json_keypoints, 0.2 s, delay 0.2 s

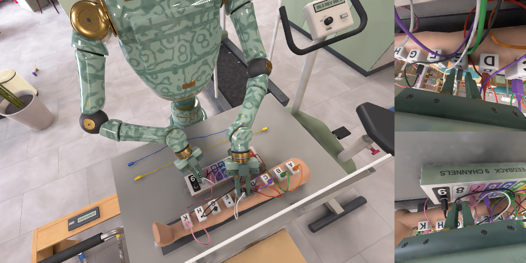R 466 -104 79, 68 18 -71, -26 97 0, 11. L 599 7 136, 72 -27 -64, 35 94 -1, 23. Base. Camera 716 -163 825, -52 15 -84, 40 91 -9
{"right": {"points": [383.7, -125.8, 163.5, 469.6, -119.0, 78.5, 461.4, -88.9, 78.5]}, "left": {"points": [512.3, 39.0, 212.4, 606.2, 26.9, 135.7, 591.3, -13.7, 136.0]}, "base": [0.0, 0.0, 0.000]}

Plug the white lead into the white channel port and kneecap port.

{"right": {"points": [382.9, -126.3, 154.9, 467.4, -114.1, 70.0, 462.1, -94.5, 70.0]}, "left": {"points": [511.7, 38.6, 212.5, 605.7, 26.5, 135.7, 590.8, -14.0, 136.0]}, "base": [-0.3, 0.0, 0.000]}
